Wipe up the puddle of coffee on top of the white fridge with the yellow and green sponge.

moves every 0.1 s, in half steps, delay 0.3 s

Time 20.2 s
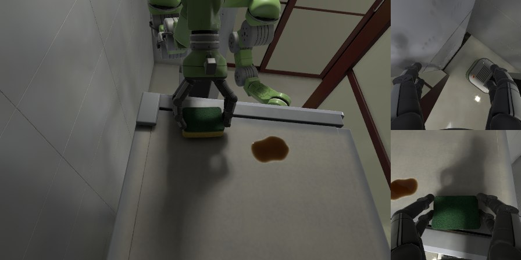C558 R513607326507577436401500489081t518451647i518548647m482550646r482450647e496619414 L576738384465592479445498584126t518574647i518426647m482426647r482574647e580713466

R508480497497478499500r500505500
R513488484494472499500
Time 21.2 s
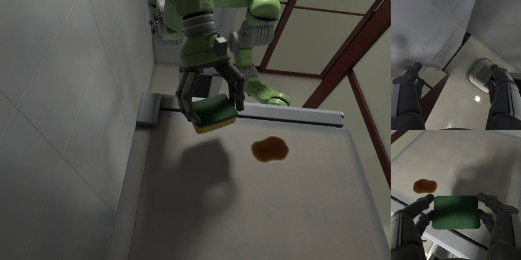C558 R517597324527574438409500460081t518451647i518548647m482549647r482451646e491606416 L576738384465592479445498584126t518574647i518426647m482426647r482574647e580713466

hold
Rr500505501
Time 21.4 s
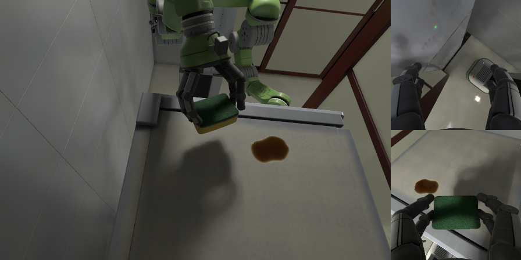C558 R518596324529573438410500457081t518451647i518548647m482549647r482451646e490606415 L576738385465591479445498584126t518574647i518426647m482426647r482574647e580713466

hold
hold
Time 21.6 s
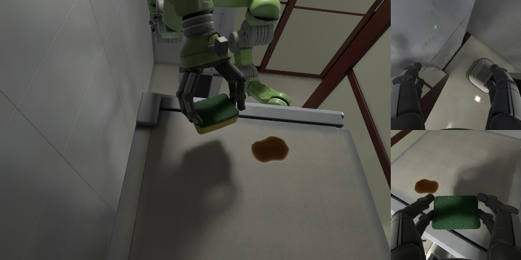C558 R518596324529573439410500457081t518451647i518548647m482548647r482451646e490606416 L576738385465591479445498584126t518574647i518426647m482426647r482574647e580713466

R509504499496500498500
R525514490493500497500m500496499
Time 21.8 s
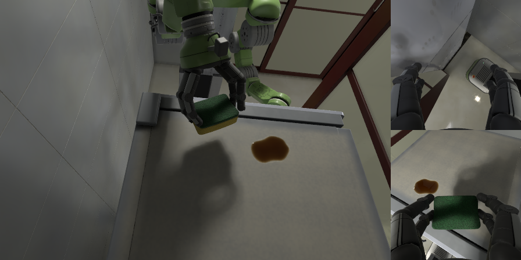C558 R518596324529573439410500457081t518451647i518548647m482548647r482451647e490606416 L576738384465592479445498584126t518574647i518426647m482426647r482574647e580713466

R547528477488502493500e529568468
R566540465483504492500e541592457
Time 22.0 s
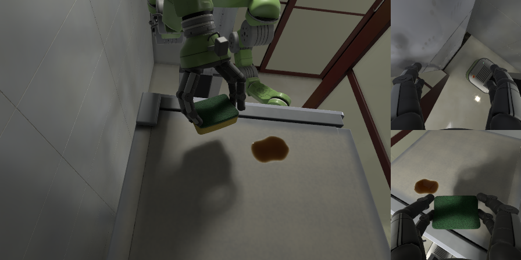C558 R518596324529573439410500457081t518451647i518548647m482548647r482452647e490606416 L576738385465592479445498584126t518574647i518426647m482426647r482574647e580713466

R573548462480502492500r500504500
R570544467479502490500
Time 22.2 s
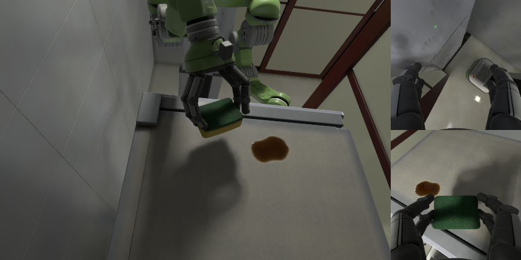C558 R521598322530571436410500457081t518451647i518548647m482548646r482452647e492609414 L576738385465592479445498584126t518574647i518426647m482426647r482574647e580713466

R563534479483502492500
R556522491489500495500m500496501
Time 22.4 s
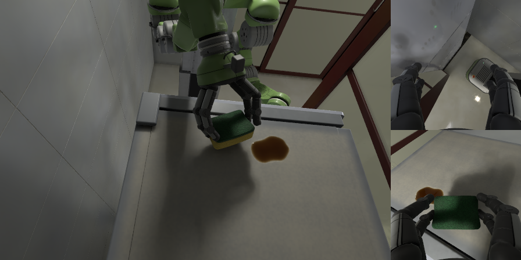C558 R529603317531565431409500459081t518451647i518548647m482548646r482452647e496619409 L576738385465592479445498584126t518574647i518426647m482426647r482574647e581713465

R558508499493500497500r500504499
R562502502
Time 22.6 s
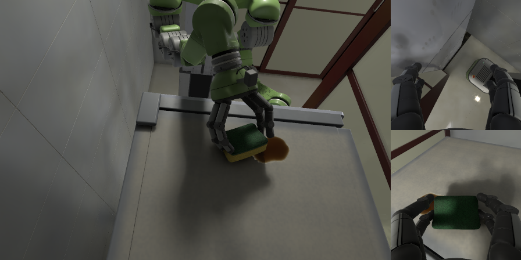C558 R537608313533559426409500459081t518451647i518548647m482549646r482452647e501629406 L577738384465592479445498584126t518574647i518426647m482426647r482574647e581713465

R565500499
R567502498
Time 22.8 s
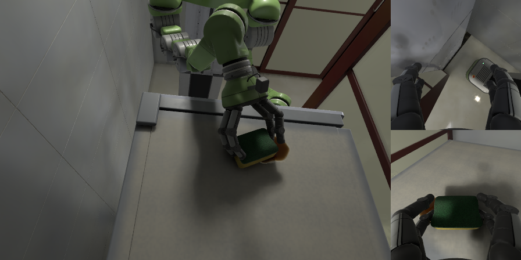C558 R543609312534556425409500459081t518451647i518548647m482549646r482452647e505633406 L577738384465592479445498584126t518574647i518426647m482426647r482574647e581713466

R567500498m500494500r500503500
R562500502r500502500
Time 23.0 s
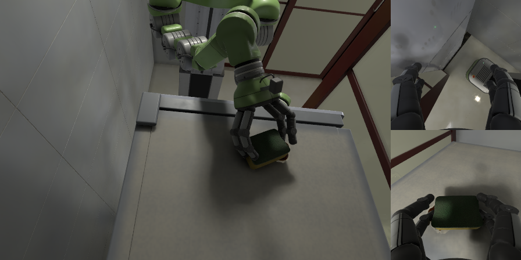C558 R550609312533556424409500460081t518451647i518548647m482550647r482452646e508632407 L576738385465592479445498584126t518574647i518426647m482426647r482574647e581713466

R541498513
R515498526r500502501
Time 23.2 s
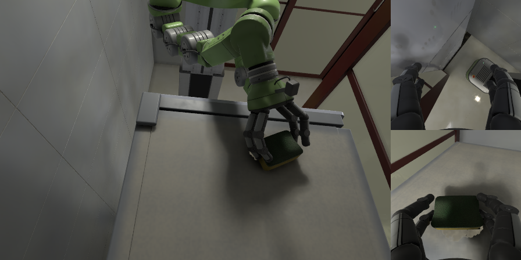C558 R558610311533556424409500459081t518451647i518548647m482550647r482453646e512628409 L576738385465592479445498584126t518574647i518426647m482426647r482574647e581713465

R482500527m500494500
R451500517
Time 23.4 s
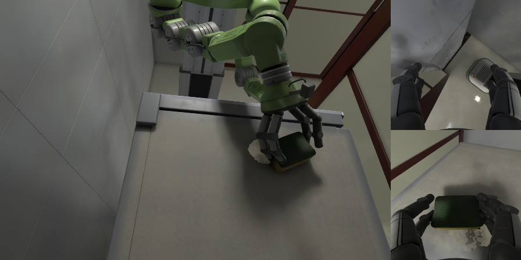C558 R564610311533556424409500460081t518451647i518548647m482549646r482452646e514622413 L577738384465591479445498584126t518574647i518426647m482426647r482574647e581713465

R432500507
R426500505
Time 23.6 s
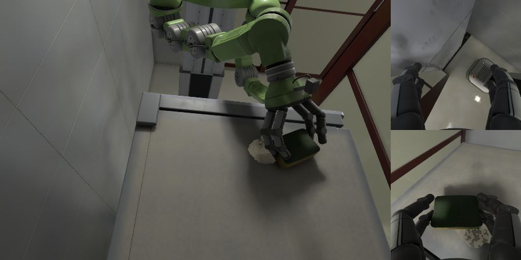C558 R565609314534556424409500459081t518451647i518548647m482549646r482451646e516624413 L577738385465591479445498584126t518574647i518426647m482426647r482574647e581713465

R424500506r500505500
R427500506r500506500e465524480
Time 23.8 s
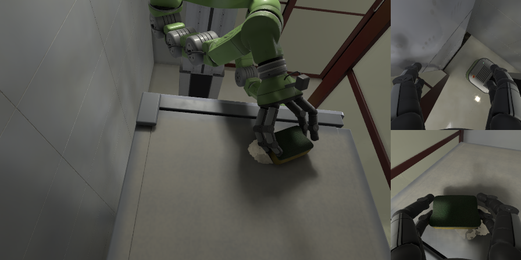C558 R560609315534555424409500459081t518451647i518548647m482547646r482450647e515629411 L577738385465591479445498584126t518574647i518426647m482426647r482574647e581713465

R429500510m500497501e465522478
R431498513e464518483 Le500492500
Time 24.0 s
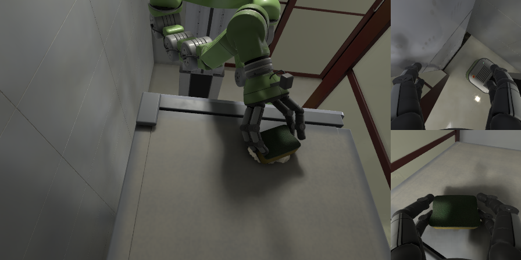C558 R554610315534555424409500459081t518451647i518548647m482547646r482450647e512633409 L577738384465591479445498584126t518574647i518426647m482426647r482574647e581713465

R435486515504500502500r500506500e463486491
R439466517511500505500m500497500
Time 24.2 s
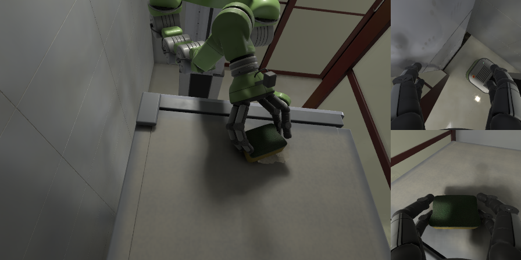C558 R546610315534555424409500459081t518451647i518548647m482547646r482450647e508636407 L576738385465591479445498584126t518574647i518426647m482426647r482574647e581713465

R432450525517498508500r500506500
R424444530524496510500
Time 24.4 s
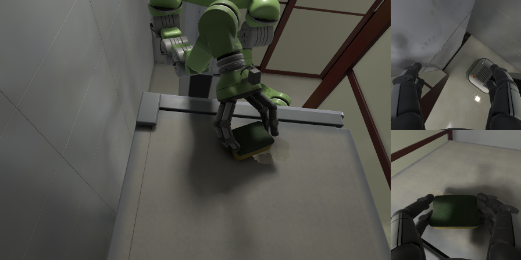C558 R537609317534556424409500459081t518451647i518548647m482548647r482450647e504639405 L577738384465591479445498584126t518574647i518426647m482426647r482574647e580713466

R431450530522496511500
R448464526518496509500
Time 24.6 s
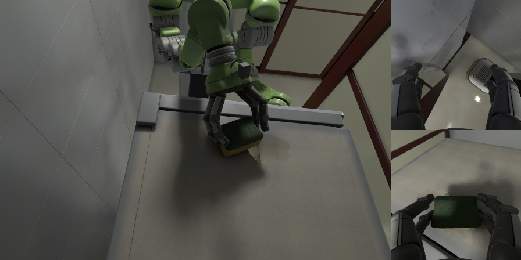C558 R531605318533560427409500459081t518451647i518548647m482548647r482451646e500634406 L576738384465591479445498584126t518574647i518426647m482426647r482574647e580712466

R471482517511498505500
R488492511
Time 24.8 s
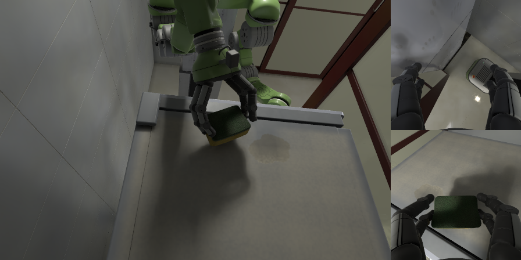C558 R523600321531568433409500458081t518451647i518548647m482549647r482452646e495621409 L576738384465591479445498584126t518574647i518426647m482426647r482574647e580712466

hold
hold
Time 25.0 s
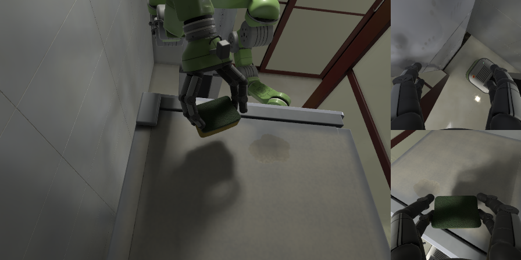C558 R519598323530572438410500456081t518451647i518548647m482549647r482452646e491609414 L576738385465591479445498584126t518574647i518426647m482426647r482574647e580712466

Rm500496499
Rr500505501
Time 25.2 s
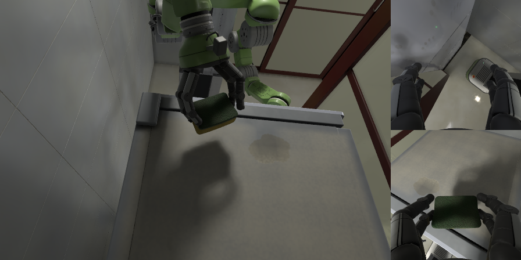C558 R517597324530573439410500456081t518451647i518548647m482549647r482452646e490607415 L576738385465591479445498584126t518574647i518426647m482426647r482574647e580712466

hold
hold
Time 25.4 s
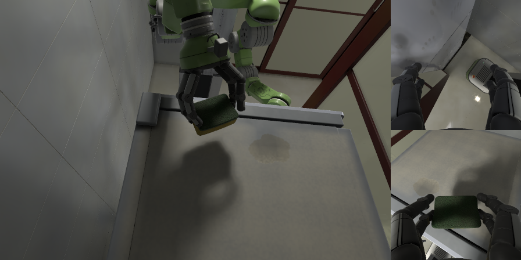C558 R518597324530573439410500457081t518451647i518548647m482549647r482452646e490607415 L577738384465592479445498584126t518574647i518426647m482426647r482574647e580712466

Rr500504500
hold
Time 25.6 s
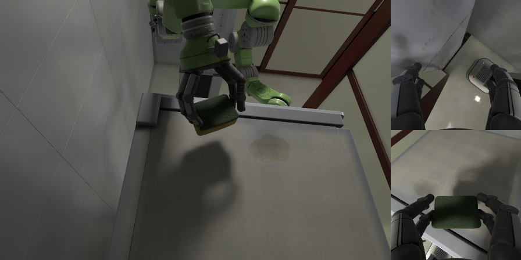C558 R518597324530573439410500457081t518451647i518548647m482549646r482452647e490607415 L576738384465592479445498584126t518574647i518426647m482426647r482574647e580712466

hold
R496502508500506500500
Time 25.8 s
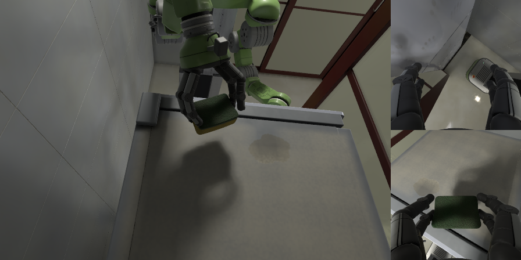C558 R518596324530573438410500457081t518451647i518548647m482549646r482452647e490607415 L576738385465591479445498584126t518574647i518426647m482426647r482574647e580712466

R491504516500512500500
R484510523501518502500m500496501
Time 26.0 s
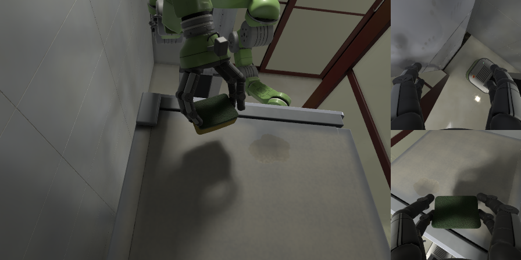C558 R518597324530573438410500457081t518451647i518548647m482549646r482452647e490607415 L576738385465591479445498584126t518574647i518426647m482426647r482574647e580712466

R479512529503526501500
R478514532503528501500
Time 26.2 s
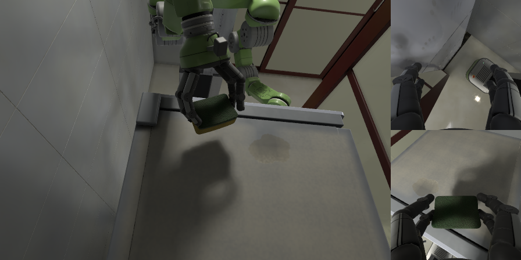C558 R517597324528573438409500459081t518451647i518548647m482549646r482452647e490608415 L576738384465592479445498584126t518574647i518426647m482426647r482574647e580712466

R480516528503526501500r500503499
R490528507501518502500m500495500
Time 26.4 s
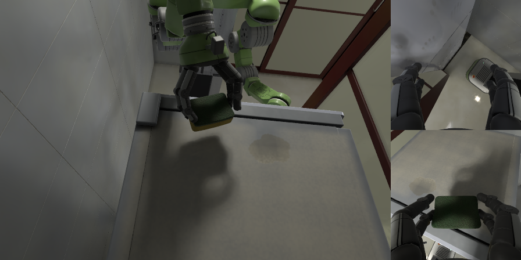C558 R515598326523573436406500466081t518451647i518548647m482549646r482452647e492611414 L576738384465592479445498584126t518574647i518426647m482426647r482574647e580712466

R500538486
R504538478
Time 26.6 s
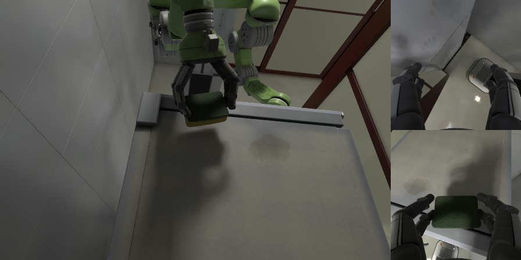C558 R513600330516574434403500476081t518451647i518548647m482549647r482452647e493615415 L576738385465592479445498584126t518574647i518426647m482426647r482574647e580712466

R502530482
R500520490
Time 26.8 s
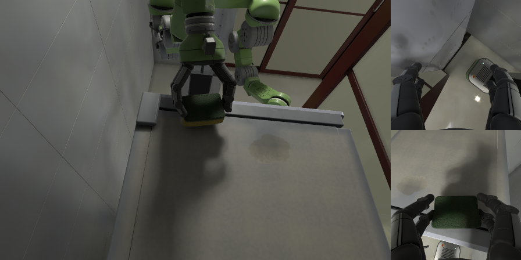C558 R512602330513574434402500481081t518451647i518548647m482549647r482451646e494618415 L576738385465591479445498584126t518574647i518426647m482426647r482574647e580712466

R499512498
hold
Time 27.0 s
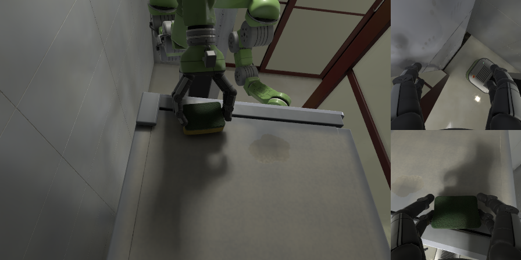C558 R513607326512574434402500482081t518451647i518548647m482549647r482451646e495622413 L577738384465591479445498584126t518574647i518426647m482426647r482574647e580712466

R498500504r500504501
hold
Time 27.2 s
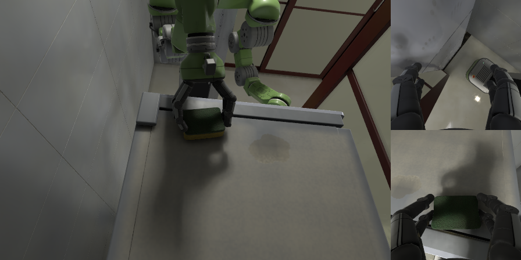C558 R513609325512574434402500482081t518451647i518548647m482549647r482451646e495624412 L576738384465592479445498584126t518574647i518426647m482426647r482574647e580712466

hold
hold
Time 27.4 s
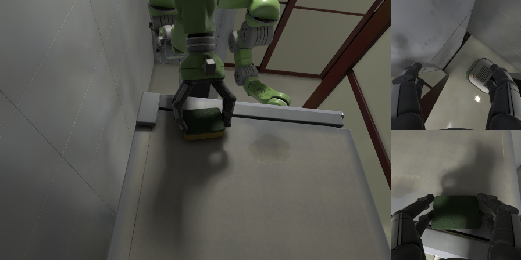C558 R513609325512574434402500482081t518451647i518548647m482549647r482451646e495624412 L576738385465591479445498584126t518574647i518426647m482426647r482574647e580712466

hold
R499500503r500505500
